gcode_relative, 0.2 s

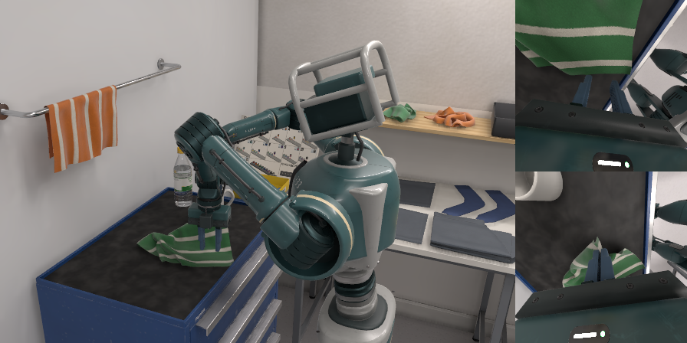R 456 -189 279, -1 1 -100, -100 0 1, 2. L 394 -24 226, -1 0 -100, -98 -20 1, 34. Base. Camera -194 1126 973, 34 -86 -37, -93 -37 2

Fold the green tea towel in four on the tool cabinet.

T1 G91 G1 X0.0 Y0.0 Z0.0 A0.0 B0.0 C0.0 S0.0
T2 G91 G1 X-8.1 Y-12.4 Z-16.6 A0.1 B0.0 C2.6 S33.9
